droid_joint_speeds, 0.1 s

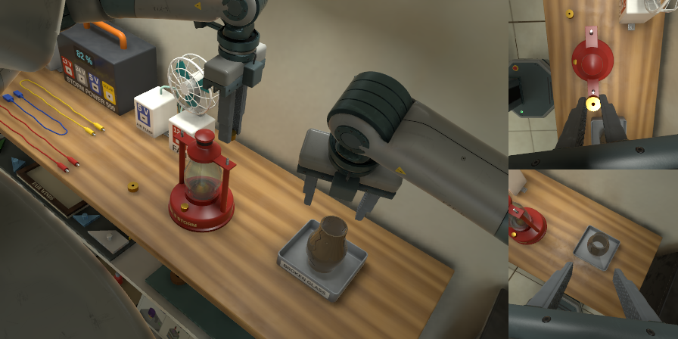R joints 87 28 -75 128 -106 97 74, 536 -45 292, 36 15 -92, 38 -92 0, 72. L joints 89 42 -79 108 -88 100 165, 580 217 262, 0 0 -100, 99 15 0, 23. Torso joints 769. Camera 44 -220 793, 61 42 -67, 64 -76 11

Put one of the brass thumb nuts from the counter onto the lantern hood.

[0.00, 0.00, 0.00, 0.00, 0.00, 0.00, 0.00, 0.44, -0.06, 0.01, -0.02, 0.02, -0.06, -0.05, -0.04, 1.00, 0.000]
